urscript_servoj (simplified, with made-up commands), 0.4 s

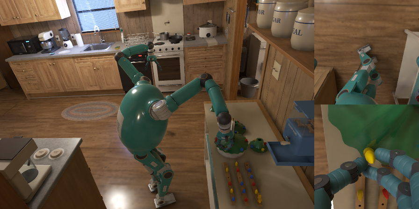R joints 134 24 117 117 79 72 93, 343 -506 100, 13 3 -99, 93 -35 11, 0, tips 0 -7 144, 12 18 147, -12 1 143. L joints 76 146 -54 111 -52 93 -32, 237 525 270, 0 0 -100, 89 -46 0, 126, tips 0 75 145, 12 -74 147, -12 -74 147. Torso joints 435. Base. Camera -233 -1244 1000, 22 82 -53, 94 -32 -12
right: servoj([2.3333, 0.4245, 2.0425, 2.0387, 1.3812, 1.2598, 1.6189])
right: rq_move(255)
right: set_thumb([0.000, -0.007, 0.144])
right: set_index([0.012, 0.018, 0.147])
right: set_middle([-0.012, 0.001, 0.143])
left: servoj([1.3270, 2.5448, -0.9469, 1.9366, -0.9132, 1.6247, -0.5602])
left: rq_move(0)
left: set_thumb([0.000, 0.075, 0.145])
left: set_index([0.012, -0.074, 0.147])
left: set_middle([-0.012, -0.074, 0.147])
set_torso([0.435])
set_base([0.000, 0.000, 0.0000])

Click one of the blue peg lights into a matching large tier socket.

right: servoj([2.3542, 0.4390, 1.9747, 1.9587, 1.2946, 1.3157, 1.7121])
right: rq_move(195)
right: set_thumb([0.000, -0.023, 0.145])
right: set_index([0.012, 0.026, 0.147])
right: set_middle([-0.012, 0.021, 0.146])
left: servoj([1.3257, 2.5433, -0.9454, 1.9378, -0.9135, 1.6245, -0.5575])
set_base([0.000, 0.000, -0.0001])
